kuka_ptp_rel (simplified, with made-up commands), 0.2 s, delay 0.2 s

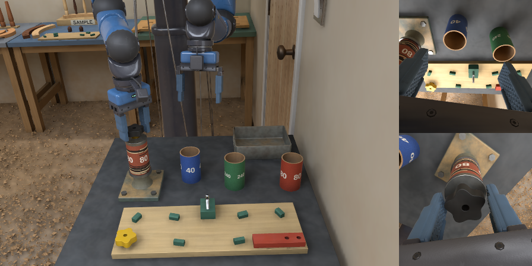R joints -19 37 55 0 -93 156, 615 -30 182, 0 0 -100, 69 -73 0, 55. L joints -10 8 107 0 -101 0, 520 136 231, 24 -4 -97, 18 98 0, 94. Torso joints 832. Base. Camera 1460 193 640, -87 -6 -48, -4 100 -4

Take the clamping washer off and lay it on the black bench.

R: PTP_REL {A1 0.04, A2 -0.04, A3 0.03, A4 -0.01, A5 0.00, A6 -3.01}
R: GRIP(31.9)
